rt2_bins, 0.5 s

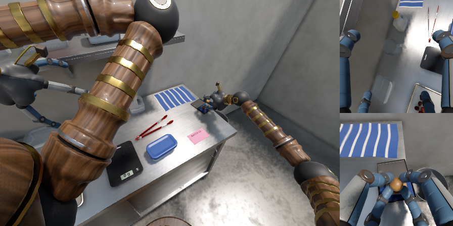R 921 -50 80, 56 52 -64, 15 -83 -54, 26, tips 0 -22 179, 23 0 179, 0 23 178, -23 0 178. L 389 498 430, 62 9 -78, 20 -98 4, 195, tips 0 110 179, 110 0 179, 0 -110 179, -110 0 179. Camera 115 21 726, 68 18 -71, 26 -97 0

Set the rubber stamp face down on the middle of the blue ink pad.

0 128 128 128 128 128 128 210 128 111 135 149 128 138 128 149 138 108 128 138 128 128 128 128 128 128 0 128 128 128 128 128 128 128 128 128 128 128 128
